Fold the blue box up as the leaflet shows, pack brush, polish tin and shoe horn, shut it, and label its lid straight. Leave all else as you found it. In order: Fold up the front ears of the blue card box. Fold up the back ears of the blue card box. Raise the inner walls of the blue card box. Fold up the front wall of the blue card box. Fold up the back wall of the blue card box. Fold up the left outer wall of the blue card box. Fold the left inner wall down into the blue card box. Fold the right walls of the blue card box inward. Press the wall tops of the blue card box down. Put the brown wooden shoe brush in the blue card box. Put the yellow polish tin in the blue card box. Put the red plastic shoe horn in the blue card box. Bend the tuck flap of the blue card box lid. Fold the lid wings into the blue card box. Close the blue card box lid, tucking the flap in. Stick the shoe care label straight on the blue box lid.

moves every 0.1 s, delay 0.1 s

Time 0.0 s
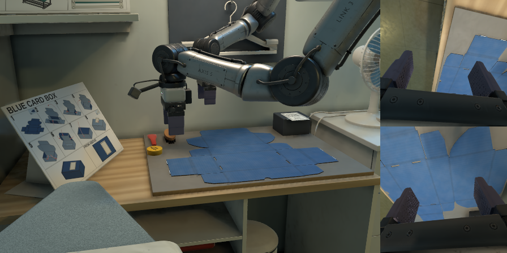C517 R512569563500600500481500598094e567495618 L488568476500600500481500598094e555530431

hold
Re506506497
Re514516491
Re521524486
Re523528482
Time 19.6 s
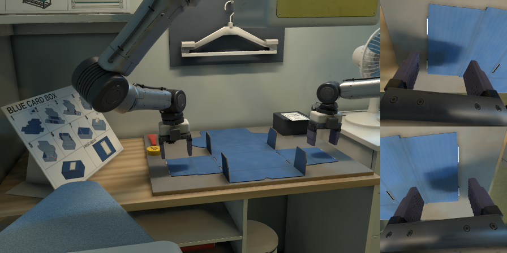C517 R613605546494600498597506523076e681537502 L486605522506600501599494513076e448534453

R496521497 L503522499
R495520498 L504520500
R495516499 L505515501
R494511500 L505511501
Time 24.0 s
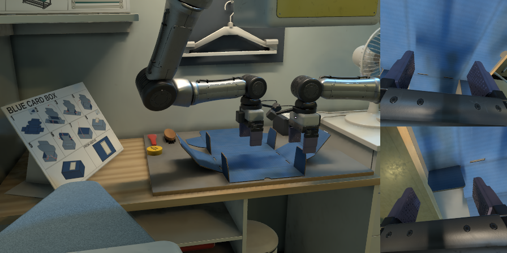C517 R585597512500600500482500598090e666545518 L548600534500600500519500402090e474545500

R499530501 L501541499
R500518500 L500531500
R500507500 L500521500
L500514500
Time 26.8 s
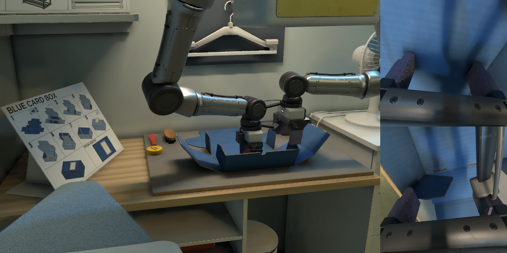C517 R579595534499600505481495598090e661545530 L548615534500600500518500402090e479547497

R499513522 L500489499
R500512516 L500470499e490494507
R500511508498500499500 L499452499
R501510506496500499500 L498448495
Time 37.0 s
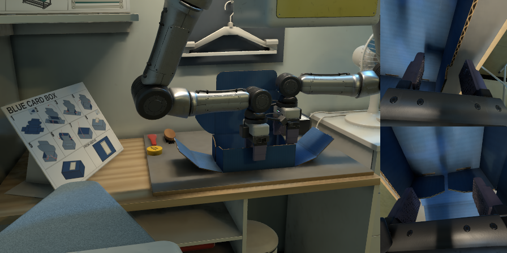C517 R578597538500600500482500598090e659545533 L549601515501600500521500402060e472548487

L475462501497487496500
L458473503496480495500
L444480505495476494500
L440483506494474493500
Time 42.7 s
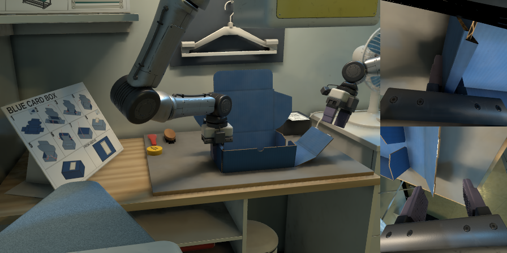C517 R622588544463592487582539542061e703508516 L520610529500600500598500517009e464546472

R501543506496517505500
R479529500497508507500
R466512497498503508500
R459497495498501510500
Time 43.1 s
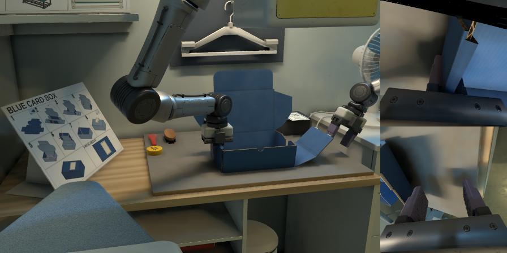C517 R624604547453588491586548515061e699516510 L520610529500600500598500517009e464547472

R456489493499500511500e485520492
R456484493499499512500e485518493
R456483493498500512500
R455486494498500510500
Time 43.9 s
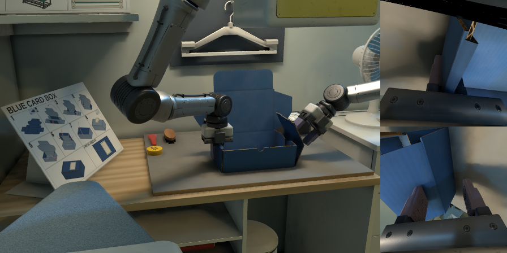C517 R588597541430571488570571512061e684534505 L520610529500600500598500517009e464546472

R473505495501500492500
R481506496502499484500
R487508497503500477500
R493511499504500471500
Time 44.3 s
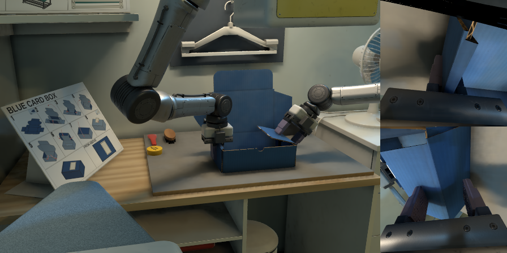C517 R577598539438578489577563513061e674542503 L520610529500600500598500517009e464546472

R497514500504500469500
R499517500504500469500
R500521499504500470500
R502520499503500475500
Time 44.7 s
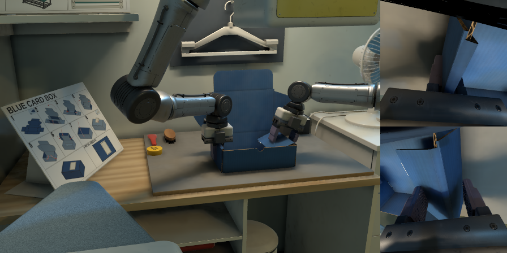C517 R575602539473596495595527516061e660550504 L520610529500600500598500517009e464546472

R502513500503500482500
R502507500501500489500
hold
R502501500500500499500
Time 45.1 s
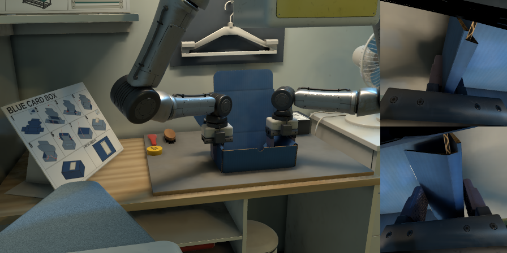C517 R575608539499600500599501517061e649554506 L520610529500600500598500517009e464546472

hold
hold
R504502500500500500460
R507503500500500500460
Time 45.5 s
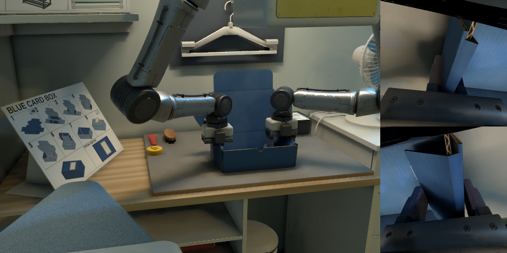C517 R575608539500600500599500517061e650554506 L520610529500600500598500517009e464546472

R509504501500500500460
R509505501500500500460
R509505501500500500460
R508504500500500499460
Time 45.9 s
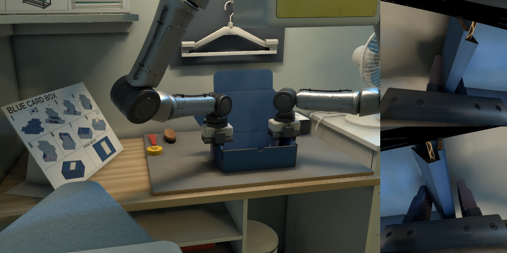C517 R577610539500600500599500517041e652553506 L520610529500600500598500517009e464546472

R506502500
hold
hold
R503502500
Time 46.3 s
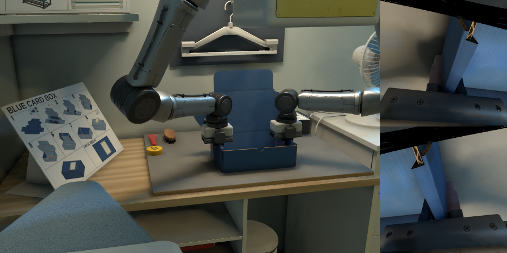C517 R579610539500600500598500517009e653553506 L520610529500600500598500517009e464546472

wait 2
R503503500500500500509 L501505499499500500509
R503505500 L501506499
R503506500 L501508499
R503508500 L500509499
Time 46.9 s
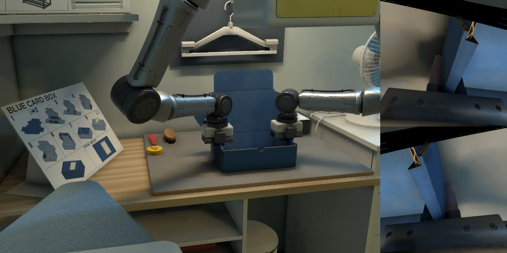C517 R579610539500600500598500517009e653553506 L520610529500600500598500517009e464546472

R503510500 L500510499500500500509
R503511500500500500509 L500511499
R503511500 L500512499
R503512500 L500512499
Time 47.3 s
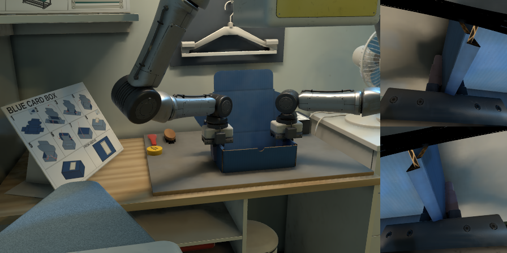C517 R579611539500600500598500517010e653553506 L520611529500600500598500517010e465546472

R503512500 L500513499e500501502
R503512500
R503513500 L500514499
hold
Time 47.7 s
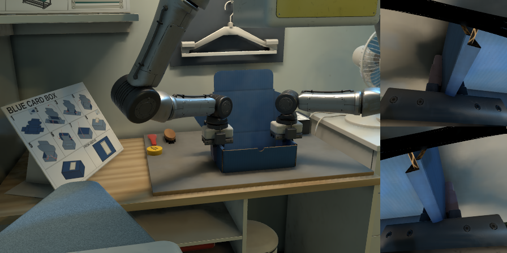C517 R579611539500600500598500517010e653553506 L520611529500600500598500517010e464546473

R503513500
L500514499
hold
hold
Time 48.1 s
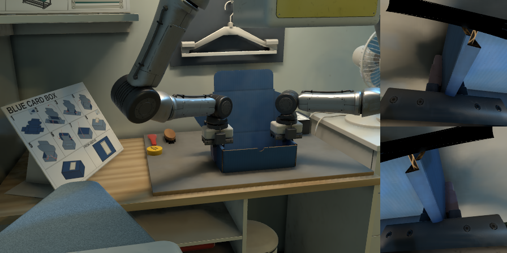C517 R579611539500600500598500517010e653553506 L520611529500600500598500517010e464546473

hold
hold
hold
R503513500
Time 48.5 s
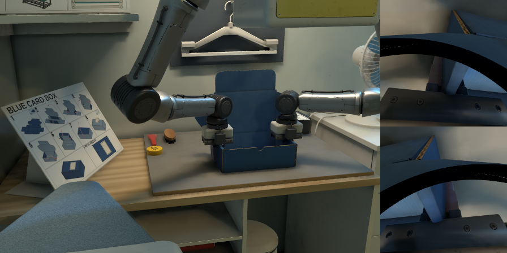C517 R579611540500600500599500517010e653553506 L520611529500600500598500517010e464546473

hold
hold
hold
hold
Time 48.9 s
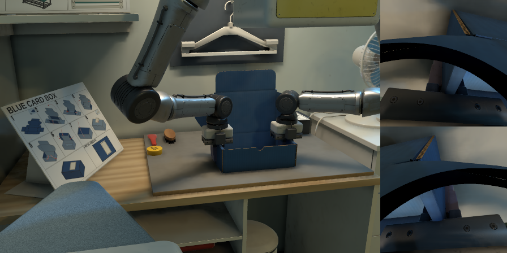C517 R579611540499600500599500517010e653553505 L520611529500600500599500517010e464546473

hold
Le507504496
L501515499e515509487
Le523513478
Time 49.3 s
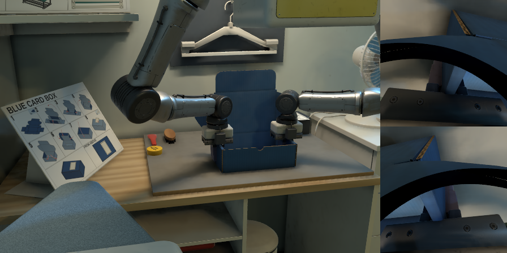C517 R579611540499600500599500517010e653553506 L520611529500600500599500517010e465547472

Le528515475
Le530514475
Le533513476
Le535511477
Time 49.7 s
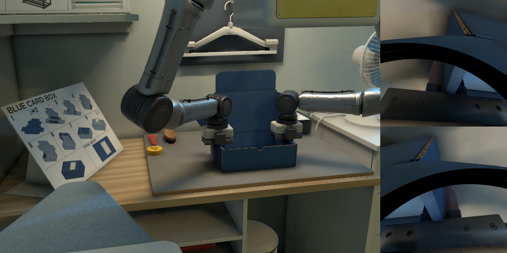C517 R579611540500600500599500517010e653553506 L520611529500600500599500517010e474551464

Le534509480
L500515499e524506487
Le512503495
hold
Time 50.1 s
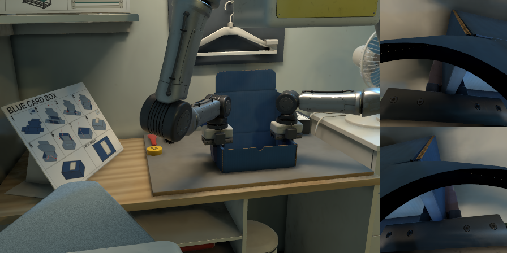C517 R579611540500600500599500517010e653553506 L520611529500600500599500517010e485555456

hold
R501500500500500500500
hold
hold
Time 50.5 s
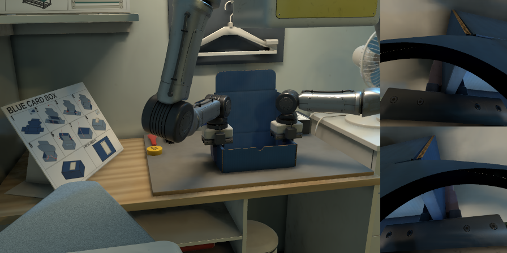C517 R579611540500600500598500517010e653553506 L520611529500600501599500517010e486555456

hold
R501500500
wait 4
R501500500500500500522 L501521499499500500540
L501525499499500500540
R502500500 L501520499499500500540
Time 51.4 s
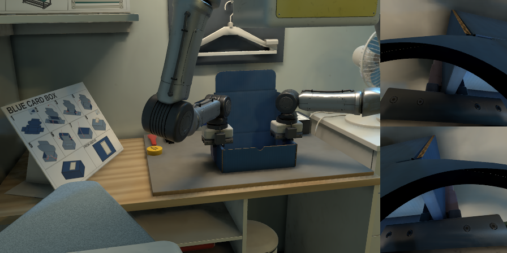C517 R579611540500600500598500517012e653553506 L520611529500600501599500517010e486555456

R502500501 L502500501500500500500
L502500501500500500503
L502502501500500500491
hold
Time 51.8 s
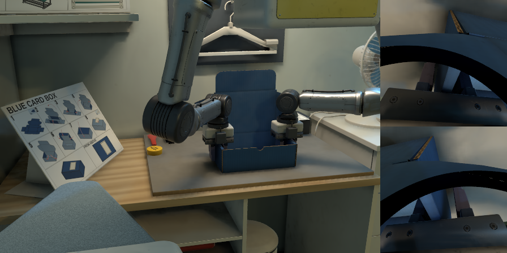C517 R580611540500600500599500517032e653553506 L521611530500600501599500517032e486555456

hold
L500502500
hold
hold
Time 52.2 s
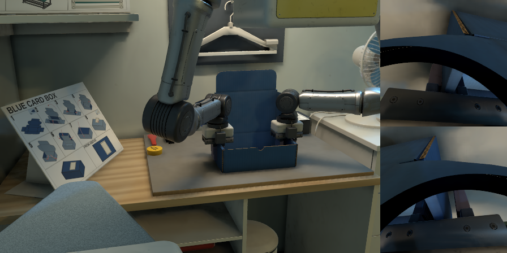C517 R579611540500600500599500517032e653553506 L520611530500600501599500517010e486555456

L501500500
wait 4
L500500500500500500540
L500500500500500500540
L500501500500500500540
L500501500500500500540
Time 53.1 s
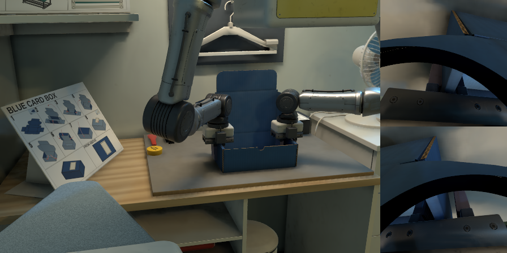C517 R580611540500600500599500517032e653553506 L521611530500600501599500517010e486555456

L500500500500500500540
L500500500500500500540
L499501500500500500540
L499501500500500500532
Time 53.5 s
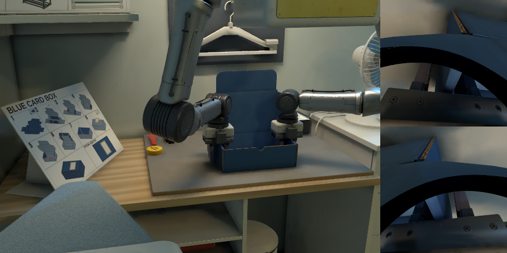C517 R580611540500600500599500517032e653553506 L521611530500600501599500517042e486555456

hold
hold
hold
hold
